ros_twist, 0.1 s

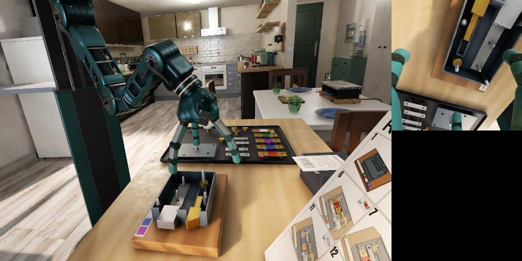R 593 129 920, 0 3 -100, -83 -56 -2, 148, tips 0 -85 152, 72 42 152, -72 42 152. Base. Camera 1003 -149 1154, -79 52 -33, 57 82 -7

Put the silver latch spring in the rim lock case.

twist: {linear: {x: -0.001, y: 0.000, z: 0.082}, angular: {x: 0.00, y: 0.00, z: 0.00}}
gripper: {position: 0.148}
thumb: {thumb_x: 0.000, thumb_y: 0.000, thumb_z: 0.000}
index: {index_x: 0.000, index_y: 0.000, index_z: 0.000}
middle: {middle_x: 0.000, middle_y: 0.000, middle_z: 0.000}
cmd_vel: {linear: {x: 0.000, y: 0.000}, angular: {z: 0.00}}
